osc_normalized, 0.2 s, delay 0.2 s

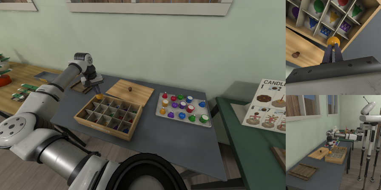R 702 346 147, -1 0 -100, -52 85 1, 9. Base. Camera 252 6 582, 71 5 -70, 8 -100 0

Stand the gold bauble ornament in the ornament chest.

[-0.002, 0.025, -0.025, 0.000, 0.000, 0.000, 0.87, 0.000, 0.000, 0.000]
